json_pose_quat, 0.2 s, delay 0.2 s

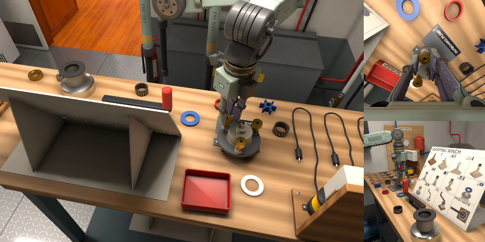R 633 227 93, 0 0 -100, -69 72 0, 22. Base. Camera 1083 185 587, -63 -10 -77, -18 98 2
{"arm": {"position": [0.633, 0.227, 0.093], "rotation": [0.001, -0.374, 0.927, -0.001], "gripper": 0.022}, "base": [0.000, 0.000, 0.000]}

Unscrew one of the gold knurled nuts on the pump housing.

{"arm": {"position": [0.632, 0.227, 0.094], "rotation": [0.001, -0.728, 0.685, 0.000], "gripper": 0.000}}
